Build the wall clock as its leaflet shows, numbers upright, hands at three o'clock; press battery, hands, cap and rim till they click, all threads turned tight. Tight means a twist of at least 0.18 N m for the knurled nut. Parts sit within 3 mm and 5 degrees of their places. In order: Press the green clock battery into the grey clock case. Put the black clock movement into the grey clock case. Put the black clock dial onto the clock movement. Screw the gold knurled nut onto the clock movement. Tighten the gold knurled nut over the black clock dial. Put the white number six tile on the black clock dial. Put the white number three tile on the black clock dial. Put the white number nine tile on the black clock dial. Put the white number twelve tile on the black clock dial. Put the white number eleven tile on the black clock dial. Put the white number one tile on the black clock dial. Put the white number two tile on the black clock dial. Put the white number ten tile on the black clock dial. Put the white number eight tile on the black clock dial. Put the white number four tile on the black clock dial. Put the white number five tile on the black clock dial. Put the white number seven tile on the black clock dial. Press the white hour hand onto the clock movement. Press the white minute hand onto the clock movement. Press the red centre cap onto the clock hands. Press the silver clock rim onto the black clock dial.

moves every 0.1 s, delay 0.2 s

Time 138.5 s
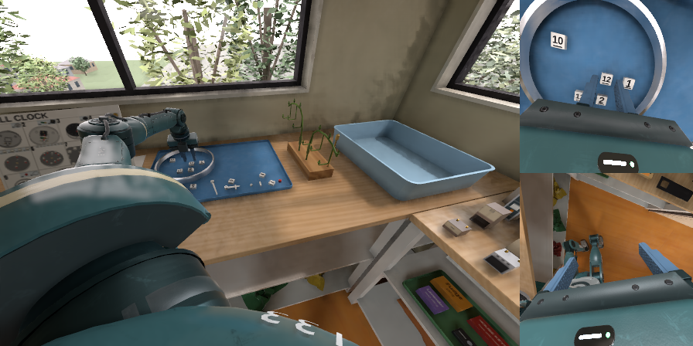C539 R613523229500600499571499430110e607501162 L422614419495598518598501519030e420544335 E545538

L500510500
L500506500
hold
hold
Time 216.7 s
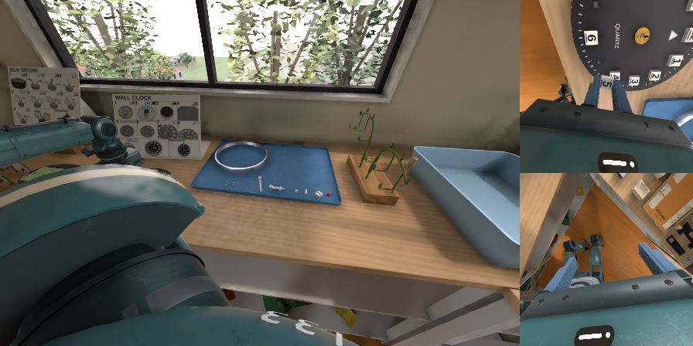C539 R613523229500600499571499430110e607501162 L397603354501600499538501592021e389531282 E545538

L497517499e500504502
L500509500e500503503
hold
hold
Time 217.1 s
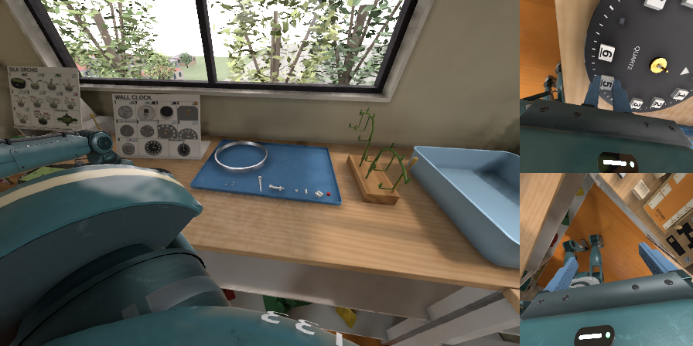C539 R613523229500600499571499430110e607501162 L393611352500600499521501598021e388533280 E545538

hold
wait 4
L501501501
L501503501
L500505501
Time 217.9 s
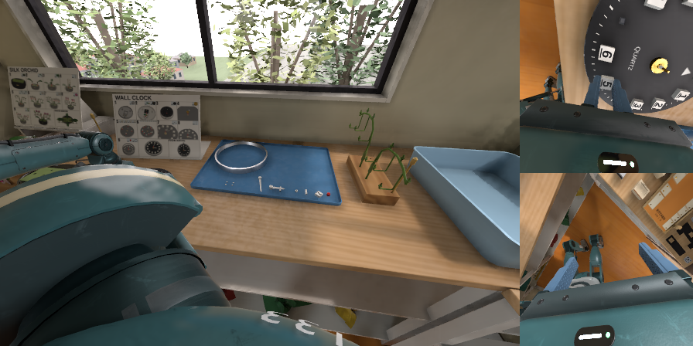C539 R613523229500600499571499430110e607501162 L393612352500600499521501598021e388533281 E545538

L500506500501500500500
L500506500
L500505500
L500505500
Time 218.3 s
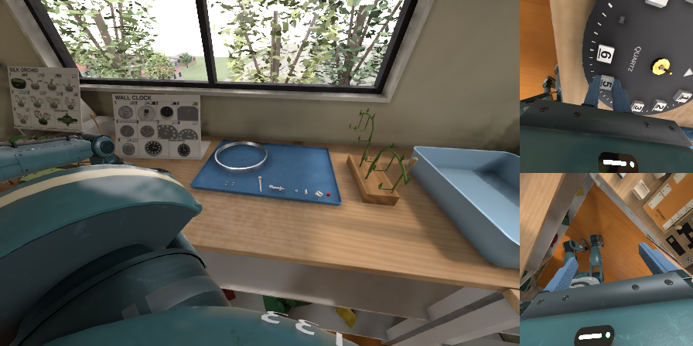C539 R613523229500600499571499430110e607501161 L393614352500600500521500598021e388533281 E545538

L500504500
L500500500
hold
hold
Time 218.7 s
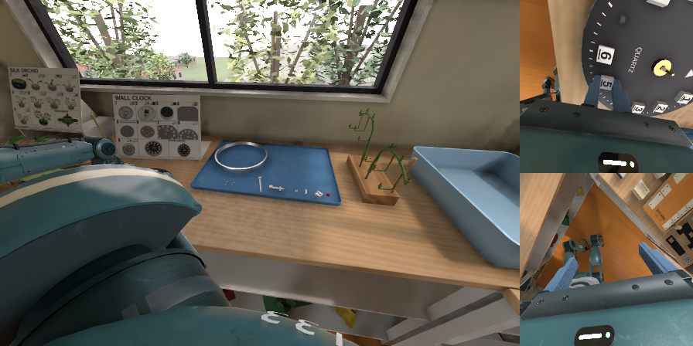C538 R613524229500600499571499430110e607501162 L393615353500600500521500598021e388534282 E545538

hold
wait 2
L500500500500500500510
L500500500500500500509
hold
